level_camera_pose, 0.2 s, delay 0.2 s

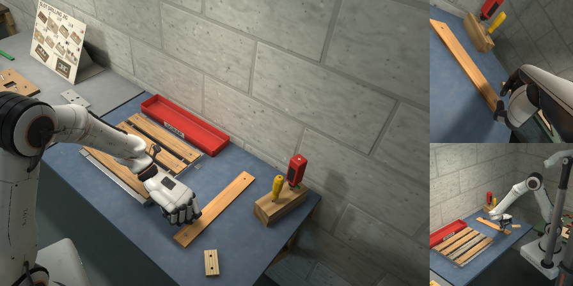R -87 958 592, 7 96 -27, 91 -17 -38, 3, tips 24 48 155, 26 84 156, 9 62 93, -14 59 82, -31 57 74. Base. Camera 1875, 2 71 71, 100 -2 0
R478740398507596473591483462003t500500500i500500500m500500500r500500500l500500500 B500500500

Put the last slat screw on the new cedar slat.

R467734420548588502572462442007t500498500i500503500m499499510r500498508l501499506
